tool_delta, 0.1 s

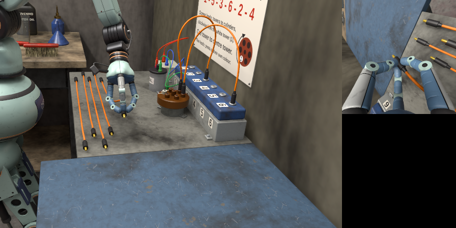R -110 434 946, 19 74 -64, -6 66 75, 10, tips 0 -11 145, 13 5 145, -13 5 145. Base. Camera 552, 4 42 91, 100 -8 0

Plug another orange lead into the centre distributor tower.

R488489470487502510490t500506497i484495492m516495491 B500500500
